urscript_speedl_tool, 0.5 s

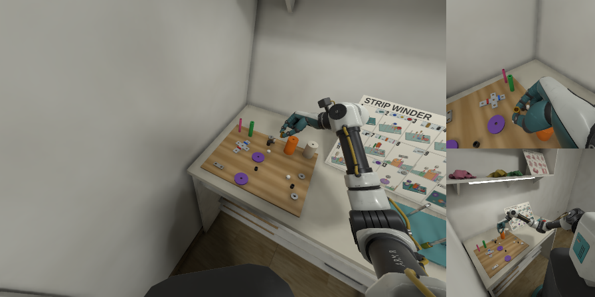R 244 453 520, -62 78 -7, -12 0 99, 2, tips 15 34 124, 16 58 125, 7 44 63, -10 42 57, -22 42 52. Base. Head -8 43. Camera 598, 0 72 69, 100 0 0

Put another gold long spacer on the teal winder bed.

speedl(in_tool([-0.094, -0.134, -0.140, 0.47, 0.00, -0.58]), a=5)
rq_move(255)
set_thumb([0.000, 0.000, 0.000])
set_index([0.000, 0.000, 0.000])
set_middle([0.000, 0.000, 0.000])
set_ring([0.000, 0.000, 0.000])
set_little([0.000, 0.000, 0.000])
set_base([0.000, 0.000, 0.000])
set_head([0.00, 0.00])
